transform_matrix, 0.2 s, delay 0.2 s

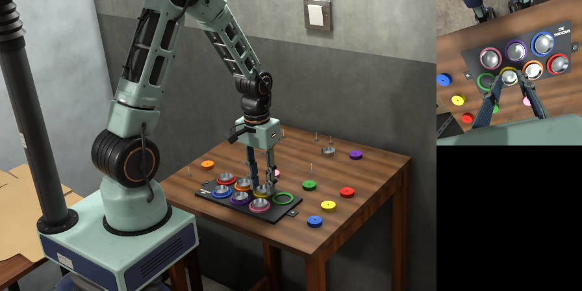R 411 -37 39, -1 0 -100, -1 100 0, 39. Base. Camera -661 -924 882, 64 61 -46, 65 -76 -11
matrix: -1.000 -0.006 -0.005 0.411 -0.006 1.000 0.003 -0.037 0.005 0.003 -1.000 0.039; gripper: 0.039
base: 0.000 0.000 0.000

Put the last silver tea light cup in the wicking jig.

matrix: -1.000 -0.006 -0.004 0.411 -0.006 1.000 0.003 -0.037 0.004 0.003 -1.000 0.039; gripper: 0.046
